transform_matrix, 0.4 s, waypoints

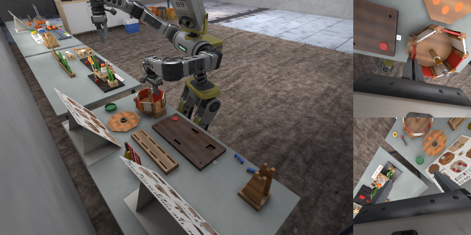R 509 -210 472, 0 0 -100, 34 94 0, 110. L 312 40 179, -8 -3 -100, 25 -97 1, 4. Base. Camera 623 1008 800, -33 -70 -63, -90 43 -1
right matrix: -0.939 0.343 -0.001 0.509 0.343 0.939 0.002 -0.210 0.002 0.002 -1.000 0.472; gripper: 0.110
left matrix: 0.965 0.250 -0.079 0.312 0.248 -0.968 -0.029 0.040 -0.084 0.009 -0.996 0.179; gripper: 0.004
base: 0.000 0.000 0.000

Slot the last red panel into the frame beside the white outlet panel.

right matrix: -0.939 0.343 -0.001 0.510 0.343 0.939 0.003 -0.210 0.002 0.002 -1.000 0.472
left matrix: 0.969 0.248 -0.002 0.307 0.248 -0.969 -0.004 0.038 -0.003 0.003 -1.000 0.173; gripper: 0.000
